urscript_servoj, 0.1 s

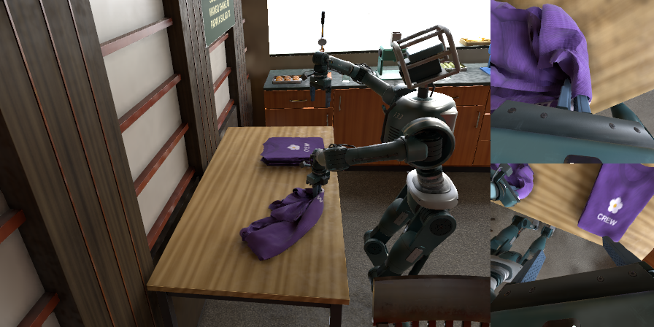R joints 111 60 -81 101 -74 114 -171, 417 -306 1184, 0 0 -100, 59 -80 0, 110. L joints 84 9 -113 89 80 -62 43, 426 -18 831, 7 -5 -100, -66 -75 0, 7. Torso joints 426. Base. Camera 423 1525 1811, 19 -87 -46, -98 -17 -7
servoj([1.9295, 1.0394, -1.4099, 1.7552, -1.2874, 1.9886, -2.9861]) # right
rq_move(0) # right
servoj([1.4738, 0.1621, -1.9778, 1.5588, 1.4050, -1.0877, 0.7459]) # left
rq_move(239) # left
set_torso([0.426])
set_base([0.000, 0.000, 0.0000])

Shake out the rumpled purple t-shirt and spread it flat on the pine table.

servoj([1.4740, 0.1627, -1.9772, 1.5583, 1.4060, -1.0873, 0.7449]) # left
rq_move(147) # left
